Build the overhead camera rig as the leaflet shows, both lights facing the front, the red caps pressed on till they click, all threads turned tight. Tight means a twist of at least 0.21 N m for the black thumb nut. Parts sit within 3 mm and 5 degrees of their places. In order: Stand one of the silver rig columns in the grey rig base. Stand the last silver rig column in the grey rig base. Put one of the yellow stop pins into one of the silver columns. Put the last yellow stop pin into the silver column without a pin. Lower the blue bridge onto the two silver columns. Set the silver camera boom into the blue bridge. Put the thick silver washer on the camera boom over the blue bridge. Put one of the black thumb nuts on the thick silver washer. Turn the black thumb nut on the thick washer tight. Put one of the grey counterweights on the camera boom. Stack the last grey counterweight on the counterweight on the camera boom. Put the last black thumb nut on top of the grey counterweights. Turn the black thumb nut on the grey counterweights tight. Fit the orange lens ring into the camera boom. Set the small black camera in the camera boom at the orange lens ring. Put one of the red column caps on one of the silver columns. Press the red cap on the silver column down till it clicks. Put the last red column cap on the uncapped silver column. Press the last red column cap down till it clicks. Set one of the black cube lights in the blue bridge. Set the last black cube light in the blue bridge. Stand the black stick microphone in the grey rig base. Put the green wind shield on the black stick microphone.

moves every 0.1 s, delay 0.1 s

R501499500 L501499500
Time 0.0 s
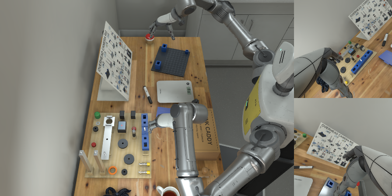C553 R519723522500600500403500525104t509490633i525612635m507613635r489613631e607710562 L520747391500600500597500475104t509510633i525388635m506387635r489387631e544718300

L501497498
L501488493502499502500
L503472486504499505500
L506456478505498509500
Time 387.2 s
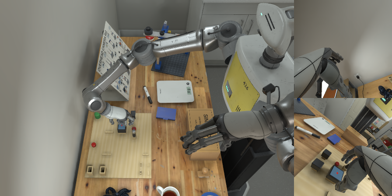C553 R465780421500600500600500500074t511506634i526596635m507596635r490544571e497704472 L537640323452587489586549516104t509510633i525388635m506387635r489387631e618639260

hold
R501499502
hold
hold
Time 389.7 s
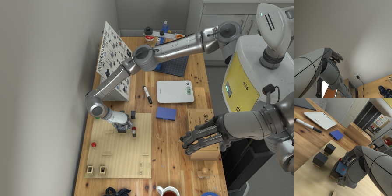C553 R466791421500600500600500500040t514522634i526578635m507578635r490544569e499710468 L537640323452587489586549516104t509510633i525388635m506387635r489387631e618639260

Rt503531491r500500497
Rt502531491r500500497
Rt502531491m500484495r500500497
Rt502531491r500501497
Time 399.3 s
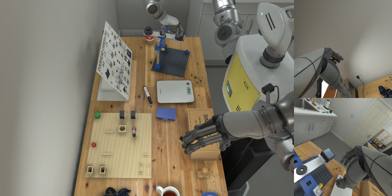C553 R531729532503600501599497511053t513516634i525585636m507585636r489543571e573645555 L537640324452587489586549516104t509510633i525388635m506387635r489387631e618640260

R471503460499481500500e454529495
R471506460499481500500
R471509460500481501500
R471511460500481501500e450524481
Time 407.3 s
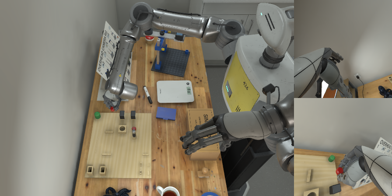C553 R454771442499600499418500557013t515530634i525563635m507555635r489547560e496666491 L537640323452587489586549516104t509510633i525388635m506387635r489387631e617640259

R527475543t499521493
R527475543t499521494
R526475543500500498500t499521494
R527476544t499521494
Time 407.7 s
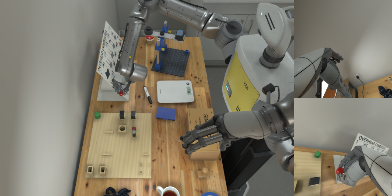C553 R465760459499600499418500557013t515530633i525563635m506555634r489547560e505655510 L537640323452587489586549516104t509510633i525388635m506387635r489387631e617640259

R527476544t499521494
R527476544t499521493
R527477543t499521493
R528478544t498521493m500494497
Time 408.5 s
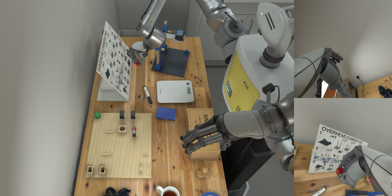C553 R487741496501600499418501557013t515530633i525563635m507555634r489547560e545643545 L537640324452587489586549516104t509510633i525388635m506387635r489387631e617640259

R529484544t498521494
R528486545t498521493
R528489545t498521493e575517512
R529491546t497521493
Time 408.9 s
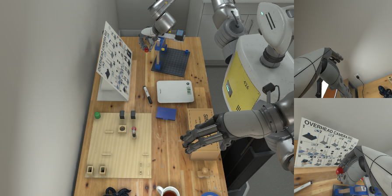C553 R499735516501600499418501557013t515530634i525563635m507555634r489547560e577646556 L537640324452587489586549516104t509510633i525388635m506387635r489387631e617640259

R529495545499501500500t497521493
R529498545t497521493
R523503534t497521493e541507493
R515508521t497521493e523505496
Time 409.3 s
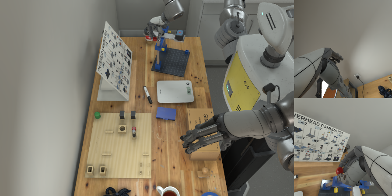C553 R511733535501600499418502558013t515530633i525563635m507555634r489547560e606653556 L537640324452587489586549516104t509510633i525388635m506387635r489387631e618640259

R506507510t497521493
R502502503t497521493
Rt497521493
Rt497521493
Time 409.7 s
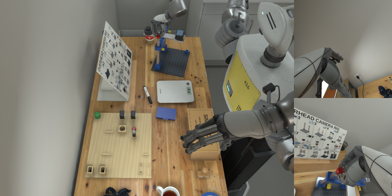C553 R515735541501600499419502558013t515530633i525563635m507555634r489547560e612654555 L537640324452587489586549516104t509510633i525388635m506387635r489387631e617640259

Rt496521494
Rt496521494
Rt496521494
R501499500t496521493m499495497
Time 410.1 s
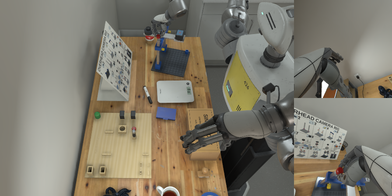C553 R515735541501600499419502558013t515530633i525563635m507555634r489547560e612654555 L537640324452587489586549516104t509510633i525388635m506387635r489387631e617640259

Rt496521493
Rt496521493
Rt496521494
Rt496521494
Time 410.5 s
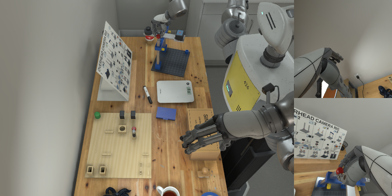C553 R515735541501600499419502558013t515530633i525563635m506555634r489547560e612654555 L537640324452587489586549516104t509510633i525388635m506387635r489387631e617640259

Rt495521494m500495498
R502502500t495521493
R503504500t495521493
R503504500t495521493
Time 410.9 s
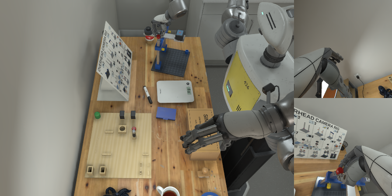C553 R515736541501600499419502558013t515530633i525563635m507555634r489547560e612654555 L537640324452587489586549516104t509510633i525388635m506387635r489387631e617640259

R503504500t495521493i498486494
R502504500t495520493
R502504500t495520493
R502504499t494520493
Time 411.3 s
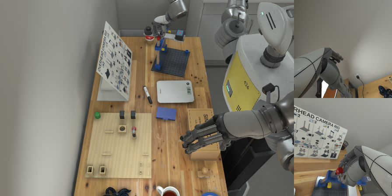C553 R515738541501600499419502558013t515530633i526563635m507555634r489547560e612654555 L537640324452587489586549516104t509510633i525388635m506387635r489387631e617640259

R502504499t494520494
Rt494520494
Rt494520494e496496499
Rt494520494
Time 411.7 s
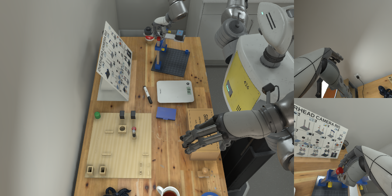C553 R515739541501600499419502558013t515530633i526563635m507555634r489547560e611654555 L537640324452587489586549516104t509510633i525388635m506387635r489387631e617640259

Rt494521494
Rt494521494
Rt494521494
Rt496513496i499492497m500497498
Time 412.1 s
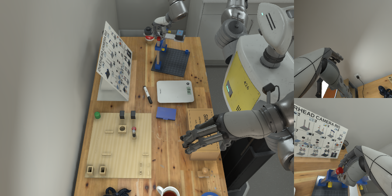C553 R515739541501600499419502558013t515530633i526563635m507555634r489547560e611652555 L537640324452587489586549516104t509510633i525388635m506387635r489387631e619639260

Rt499502500i500499500m500499500
Rt500499500i500501500m500501500
hold
Rt500499500i499501500m500501500
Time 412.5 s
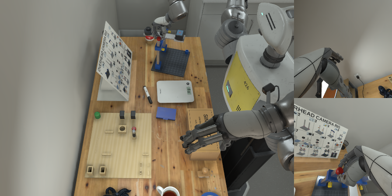C553 R515739541501600499419502558016t515528634i526564635m507556635r489547560e610652555 L537640324452587489586549516104t509510633i525388635m506387635r489387631e619639260

Rm500501500
Rt499496500i500504500m500504500
Rt499495500i500509500m500512500r500498504
Rm500516500r500499505
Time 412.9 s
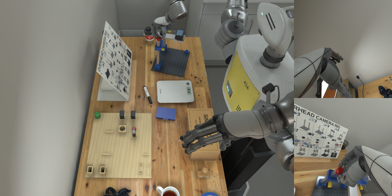C553 R515739541501600499419502558021t515526634i526567635m507559635r489547560e610652555 L537640324452587489586549516104t509510633i525388635m506387635r489387631e619639260

Rt500499500i500505500r500499506
Rt500502501i500501500r500499506
Rm500501501r500499505
R501497500t500503500r500498504
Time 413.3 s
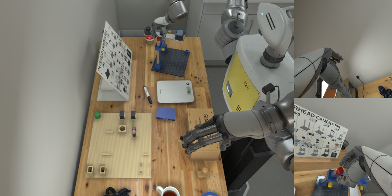C553 R515739541501600499419502558033t514524634i526574635m507574635r489545568e610652555 L537640324452587489586549516104t509510633i525388635m506387635r489387631e619639260

R501492500t501503500
R502488500
R504486499r500500501
R506488498
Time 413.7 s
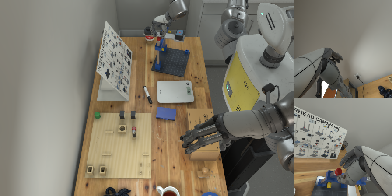C553 R516736541501600499419502558030t515528634i526574635m507573636r489543571e612652555 L537640324452587489586549516104t509510633i525388635m506387635r489387631e619639260

R511493496e512503497
R514497495
R513499494
R510499496e507495497
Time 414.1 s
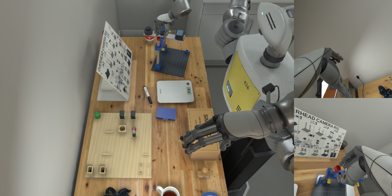C553 R520734540501600499419502558029t515528634i526574635m507573636r489544571e617653553 L537640324452587489586549516104t509510633i525388635m506387635r489387631e618640259

R506499498 Le502500500
hold
hold
hold
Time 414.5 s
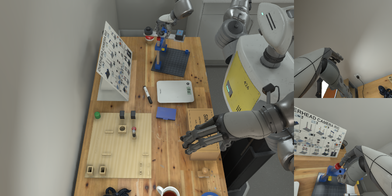C553 R522734539501600499419502558029t515528634i526574635m507573636r489544571e619652552 L537640323452587489586549516104t509510633i525388635m506387635r489387631e618640260

hold
hold
R501501500e497495500
R501503500e494492500
R501504500e494492500
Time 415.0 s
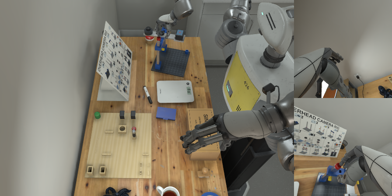C553 R521734539501600499419502558029t515528634i526574635m507573636r489544571e618651552 L537640324452587489586549516104t509510633i525388635m506387635r489387631e618640260

R501504499e494493500
R501504499
R502504500
R502506500
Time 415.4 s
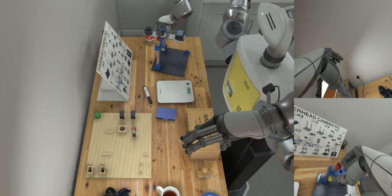C553 R521735539501600499419501558029t515528634i525572635m507573636r489544571e616648552 L537640323452587489586549516104t509510633i525388635m506387635r489387631e619639260

R502508500500500499500
R502509500
R502510501i501504502
R502511501i501505502
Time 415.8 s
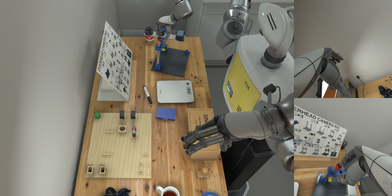C553 R521736539500600500419500558027t515528634i525570634m507573636r489544571e616648553 L537640323452587489586549516104t509510633i525388635m506387635r489387631e619639260

R500500501500500499500i501506503
R501500501i501507503
Ri501506502
Ri500502500
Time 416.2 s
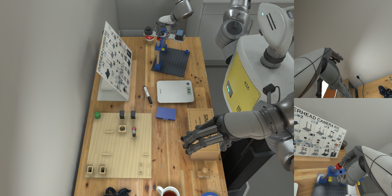C553 R521735539499600500419500558029t515528634i526573636m507573636r489544571e616648552 L537640323452587489586549516104t509510633i525388635m506387635r489387631e619639260

hold
hold
R502497500499500498500
R502492500
